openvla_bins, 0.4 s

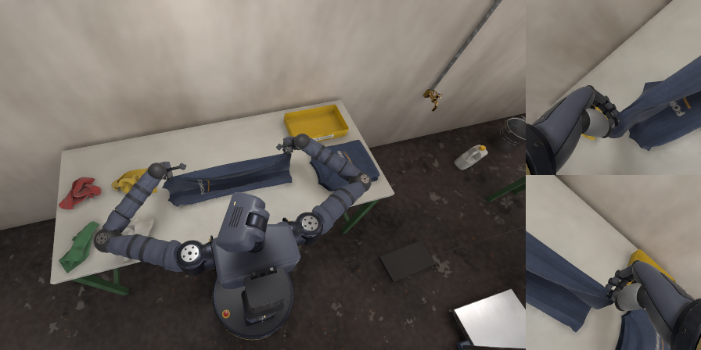R 129 -117 1443, -2 57 82, -28 -79 55, 0, tips 18 48 121, 25 58 126, 4 56 125, -13 51 122, -28 54 109. L -452 14 1336, -2 58 81, 29 78 -55, 0, tips 15 -44 122, 19 -58 125, 4 -57 124, -13 -53 122, -28 -55 109. Base. Camera 2170, 5 -50 -87

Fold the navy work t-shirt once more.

135 133 93 128 128 128 0 128 128 128 128 128 128 128 128 128 128 128 128 128 128 128 135 133 94 130 128 128 0 128 128 128 128 128 128 128 128 128 128 128 128 128 128 128 128 128 128
